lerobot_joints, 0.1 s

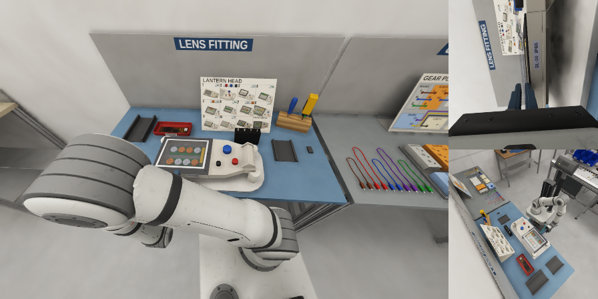R joints -80 40 138 -88 89 88, 336 288 96, 98 -20 -2, -1 1 -100, 7. Torso joints 480. Base. Head -8 51. Camera -1 138 641, 62 -9 -78, -14 -99 0
{"j1.pos": -80.2, "j2.pos": 39.8, "j3.pos": 138.0, "j4.pos": -88.4, "j5.pos": 89.1, "j6.pos": 88.1, "grip.pos": 6, "t1.pos": 480.3, "forward.pos": 0.0, "left.pos": 0.0, "turn_left.pos": 0.0, "pan.pos": -8.1, "tilt.pos": 51.0}

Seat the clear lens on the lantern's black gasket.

{"j1.pos": -80.8, "j2.pos": 42.5, "j3.pos": 137.1, "j4.pos": -87.9, "j5.pos": 90.1, "j6.pos": 89.9, "grip.pos": 9, "t1.pos": 479.7, "forward.pos": 0.1, "left.pos": 0.1, "turn_left.pos": 0.0, "pan.pos": -8.0, "tilt.pos": 51.0}
